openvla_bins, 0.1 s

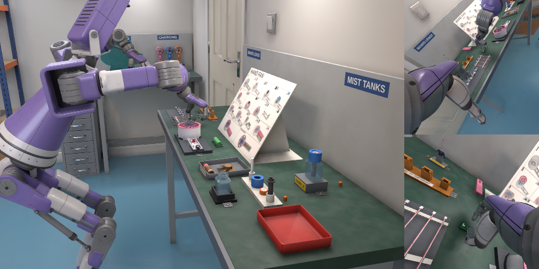R -17 -57 1660, 1 95 31, 100 -4 7, 10, tips 17 29 106, 18 65 108, 6 44 74, -10 40 66. L -318 -289 1861, 1 95 31, -93 -10 35, 96, tips 15 12 123, 21 -106 124, 4 -106 125, -13 -107 122. Base. Camera 480, -1 -95 -31

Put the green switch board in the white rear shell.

128 132 130 128 128 128 28 128 128 128 128 128 128 128 128 128 128 128 128 128 128 128 128 128 128 255 128 128 128 128 128 128 128 128 128 128 128 128 128 128 128
